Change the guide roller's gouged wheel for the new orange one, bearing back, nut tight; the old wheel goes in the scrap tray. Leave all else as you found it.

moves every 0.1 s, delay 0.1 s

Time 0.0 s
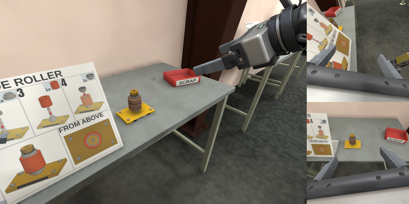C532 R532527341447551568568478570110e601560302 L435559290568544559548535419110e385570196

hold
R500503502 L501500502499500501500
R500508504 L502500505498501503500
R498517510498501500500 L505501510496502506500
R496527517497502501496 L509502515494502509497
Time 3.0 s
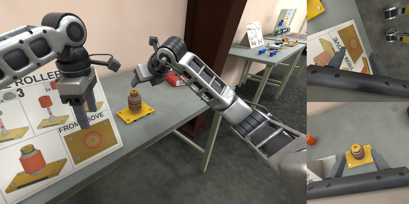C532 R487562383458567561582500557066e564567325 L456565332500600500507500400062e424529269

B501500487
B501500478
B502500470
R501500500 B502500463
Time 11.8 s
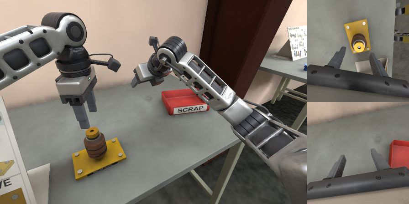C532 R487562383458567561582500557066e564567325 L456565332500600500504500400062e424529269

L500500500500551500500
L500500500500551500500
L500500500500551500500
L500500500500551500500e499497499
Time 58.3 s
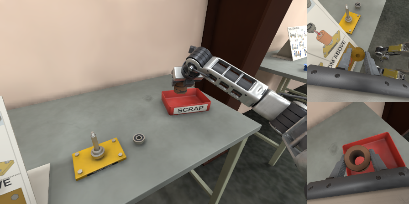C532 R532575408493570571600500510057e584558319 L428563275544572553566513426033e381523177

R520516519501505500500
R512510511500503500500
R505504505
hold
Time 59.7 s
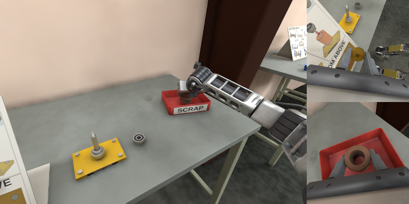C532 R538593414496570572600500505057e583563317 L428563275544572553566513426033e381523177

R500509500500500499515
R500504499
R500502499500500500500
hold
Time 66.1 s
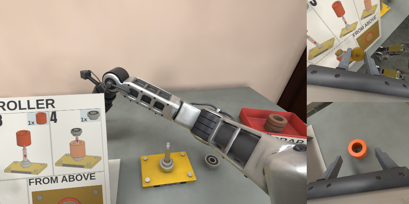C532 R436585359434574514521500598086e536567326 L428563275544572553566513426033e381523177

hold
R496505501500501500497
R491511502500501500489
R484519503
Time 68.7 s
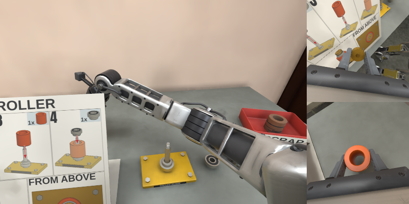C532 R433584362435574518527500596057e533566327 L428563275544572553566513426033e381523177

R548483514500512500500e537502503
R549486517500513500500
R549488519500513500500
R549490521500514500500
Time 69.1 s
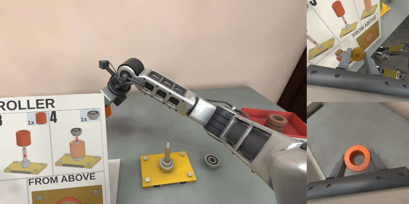C532 R454578369439573530545500589057e549566328 L428563275544572553566513426033e381523177

R548492523500515500500
R548493524500516500500
R548494524500516500500
R548494524500516500500
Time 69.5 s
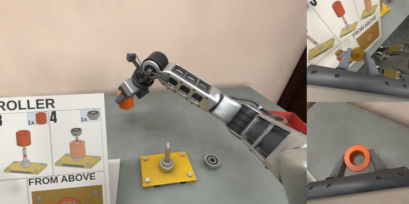C532 R475575379448573544564500577057e563564326 L428563275544572553566513426033e381523177

R548494525500516499500
R547494524500515499500
R544494522500514500500
R539495519500513500500
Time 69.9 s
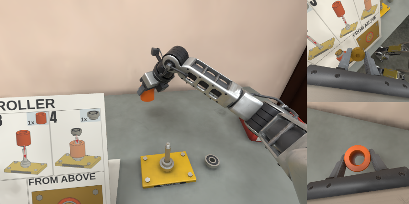C532 R495572390459574554580500560057e573560324 L428563275544572553566513426033e381523177

R529496514500510500500
R518498509500506500500
R508499504
hold
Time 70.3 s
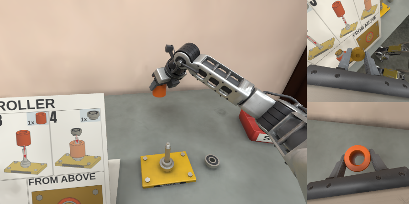C532 R504571394465573558585500552057e577559323 L428563275544572553566513426033e381523177

hold
hold
B498500496
B493500484
B485500468
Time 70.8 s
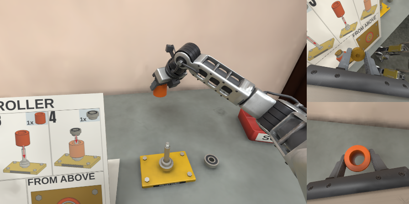C532 R504571394465574558585500552057e577559322 L428563275544572553566513426033e381523177

R503499500 B478501452
L502499500 B472502441
R502499499 B469502434
B469502432
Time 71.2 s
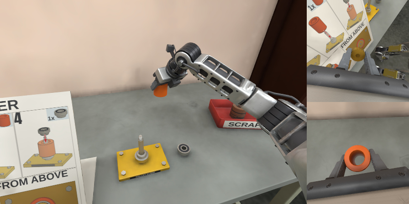C532 R505571394465573558585500552057e578559322 L428563275544572553566513426033e381523178

R501499500500501500500 B471502435
R499500500 B474501443
B479501455
B486501470
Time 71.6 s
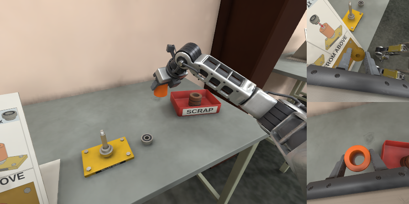C532 R504571394465573558586500551057e577559323 L428563275544572553566514426033e381523178

R498500500 B494500486
R497500501 L498500499
hold
R500500500500499500500
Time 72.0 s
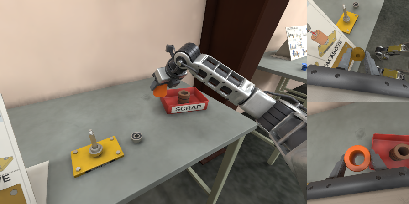C532 R504571394465574558586500551057e577559323 L428563275544572553566513426033e381523177

L500500500
R501499500500500500500
hold
hold
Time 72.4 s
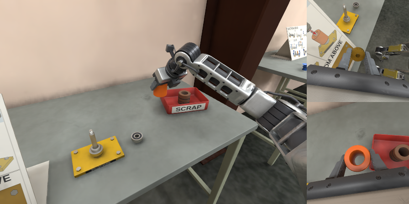C532 R504571394465574558585500552057e577559323 L428563275544572553566513426033e381523177

hold
R499494498
R496489495500499500500
R486489485500497500500
R476493473500495500500
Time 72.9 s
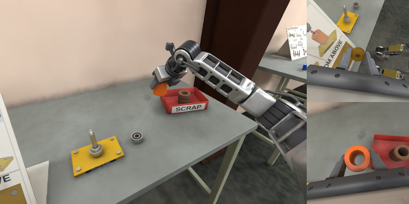C532 R503568392464574558585500553057e576558323 L428563275544572553566513426033e381523177

R468495465500494500500
R465496462500493500500
R465496461500492500500
R465495460500492500500
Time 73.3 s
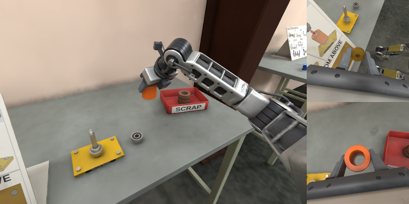C532 R489566377459573554580500561057e570560325 L428563275544572553566513426033e381523177

R465495460500492500500
R464496460500493500500
R464496461499493500500
R465497460499493500500
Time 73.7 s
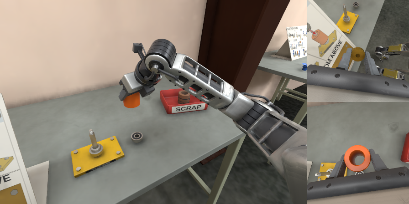C532 R474564360453574549572499569057e559562328 L428563275544572553566513426033e381523177

R465500460500493500500
R465503461500494501500
R468504464500495501500
R472504468500495500500
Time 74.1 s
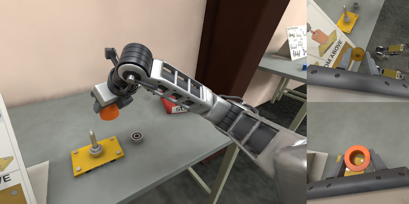C532 R459565343449573544566500576057e546563329 L428563275544572553566513426033e381523177

R480503477
R488502486500498500500
R494501493
R498500498
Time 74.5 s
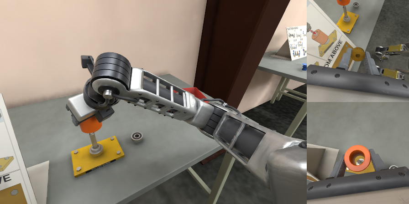C532 R451566334447574542562500578057e539564328 L428563275544572553566513426033e381523177

hold
hold
R501505500
R500512500
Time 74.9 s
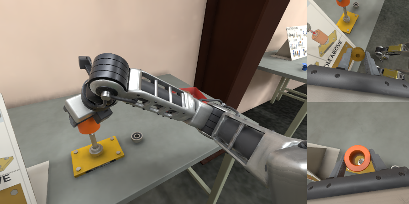C532 R451567334447574542562500578057e539564328 L428563275544572553566513426033e381523177

R500522500
R500531500
R500534500
R500532500
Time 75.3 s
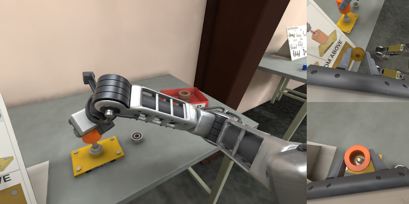C532 R451579334447574542562500578057e543570326 L428563275544572553566513426033e381523177

R500525500
R501517500
R501512500
R500509500500500500516
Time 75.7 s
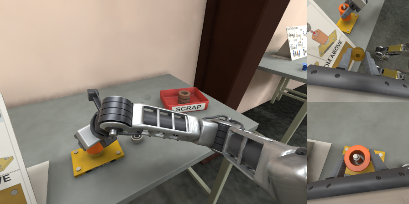C532 R451588334447573542562500578057e546574323 L428563275544572553566513426033e381523177

R500505500
hold
hold
R500500500
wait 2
R503496498
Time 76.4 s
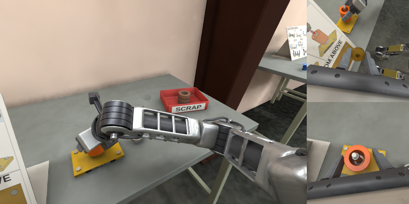C532 R451589334447574542562500578073e547575323 L428563275544572553566513426033e381523177

R506491495500500500503
R512483490
R518478488500501500500
R528478492500504500500
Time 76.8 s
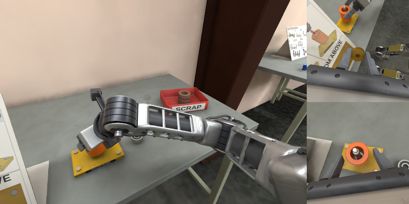C532 R456582331447573542562500578076e548573324 L428563275544572553566513426033e381523177

R536482501499507499496
R540493513499510499500
R542503522499512499493
R542510526499513499500
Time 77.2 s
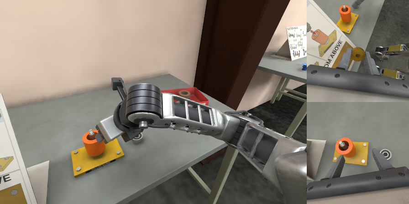C532 R473579335454574549573500569069e561570324 L428563275544572553566513426033e381523177

R540513526499513499500
R531520520500510499500
R522525513500507500500
R512522507500504500500
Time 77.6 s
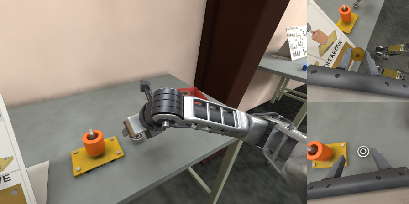C532 R486587344462575554582500557069e575569319 L428563275544572553566513426033e381523177

R504515503
hold
R500503500
hold
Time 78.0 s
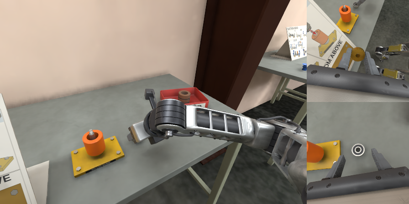C532 R487591345463575555583500556069e577570318 L428563275544572553566513426033e381523177

hold
R498503503500500500496
R496508506500500500488
R492515511
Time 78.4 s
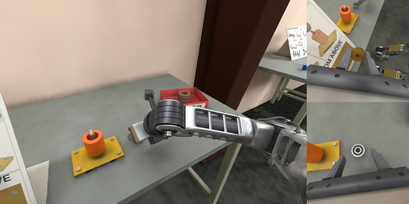C532 R487592346463575555583500556057e577570318 L428563275544572553566513426033e381523177

R490519514500500500497
R492517512
R495511507
R498505504
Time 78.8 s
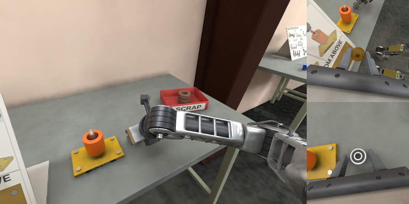C532 R483599351463575555583500556054e574573317 L428563275544572553566513426033e381523177

R499502501
hold
R500500500500500500460
R500500500500500500460
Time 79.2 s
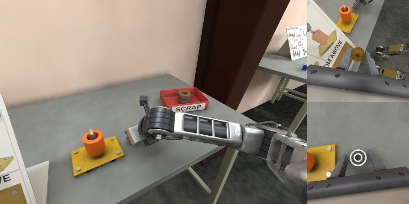C532 R483600351463575555583500556049e574573317 L428563275544572553566513426033e381523177

R500500500500500500460
R500500500500500500490
R500500500500500500490
R500500500500500500490
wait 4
R500494500
R500486500
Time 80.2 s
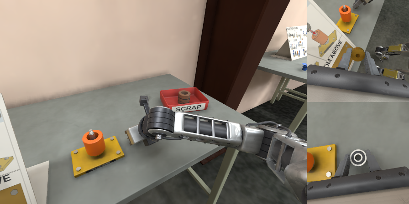C532 R483599351463575555583500556040e574573317 L428563275544572553566513426033e381523177

R499474499500499500500
R497463498500498500500
R491456495500495500500
R485454492500492500500
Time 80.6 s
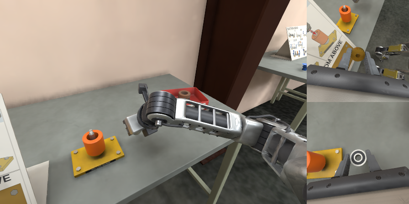C532 R481585350461575553581500559040e570569321 L428563275544572553566513426033e381523177

R477458487500489500500
R469464483500486500500
R462475479500487500500
R458487477500490500500
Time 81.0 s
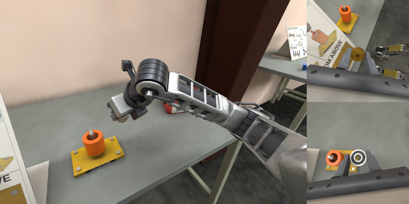C532 R469569343452575545569500573040e556565327 L428563275544572553566513426033e381523177

R459497477500493501500
R464502480500495501500
R475503486
R485502491500499500500
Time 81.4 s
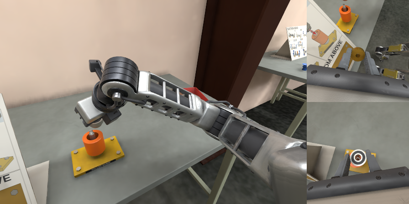C532 R454569335449575541563500578040e542565328 L428563275544572553566513426033e381523177

R493501496500499500500
hold
hold
hold
R500504500
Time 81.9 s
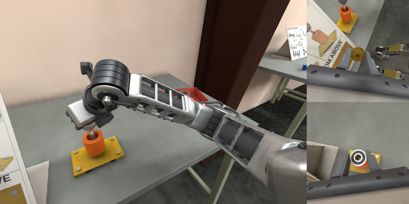C532 R452570334448575541562500578040e540565328 L428563275544572553566513426033e381523177

R500509500
R501513500
R501515500
R500516500
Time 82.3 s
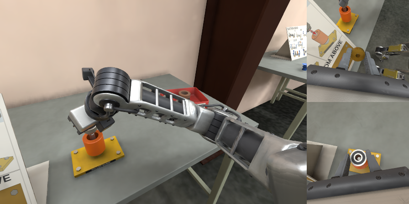C532 R452575334448575541562500578040e542568327 L428563275544572553566513426033e381523177

R500515500
R500512500
R500509500500500500516
R500505500
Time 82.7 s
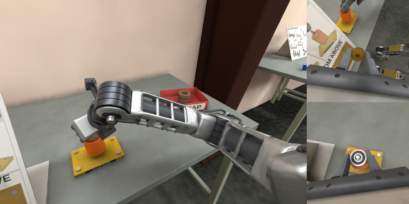C532 R452580334448575541562500578052e543570325 L428563275544572553566513426033e381523177

hold
R500501499
hold
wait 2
R503496498
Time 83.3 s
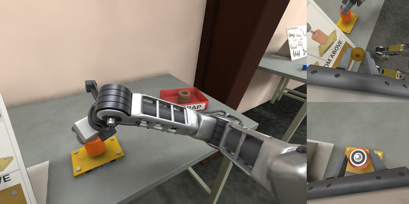C532 R452581334448575541562500578056e544571325 L428563275544572553566513426033e381523177

R506490496500500500503
R513481494500501500500
R521476494500503500512 L501500500
R532478504501507501500 L505500502499500501500
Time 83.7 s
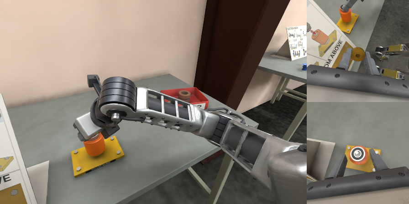C532 R457574331449575542564500577070e545568327 L428563275544572553566513426033e381523177

R540485516501510501514 L511501505498500502500
R544490523501512501500 L521501511496500504500
R545492525501514501513 L530502516493500506500
R545493526501514500500 L536503522491500507500e510452560
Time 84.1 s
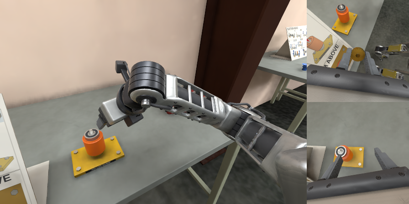C532 R476568340456573552576500565097e560565327 L437564280540578548565512425033e381513190

R544494525501513500510 L537503527491500508500e520451568
R540493523501512501500 L535504531490500509500e528458570
R535494519501511501503 L531504534489500509500e536466569
R525496514501508500500 L525504538489500510500e540477565
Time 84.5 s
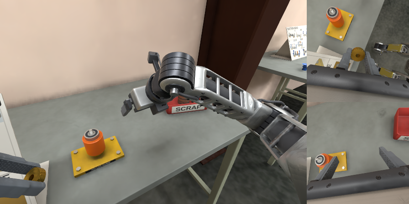C532 R493565349465572560587500550110e575561323 L451566293529589535564509424033e392494220

R515498509500505500500 L518503542489500510500e539490560
R507499504 L511503545489500509500e537501555
L504503547489501509500
R500500500 L496502547490501509500
